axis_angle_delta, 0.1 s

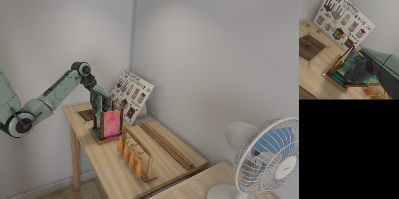R 268 477 162, -8 -9 -99, 66 74 -12, 0, tips 19 45 148, 27 64 150, 6 63 149, -16 60 145. Base. Camera 672 -430 660, -12 91 -39, 98 18 10

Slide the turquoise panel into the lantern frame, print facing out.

position: -0.1 0.0 -3.9; rotation: 0.93 -0.34 -0.12 0.3; thumb: 0.0 0.7 -0.2; index: 0.0 -0.4 -0.2; middle: -0.1 -0.1 0.0; ring: 0.0 -0.1 -0.1
base: 0.0 0.0 0.0
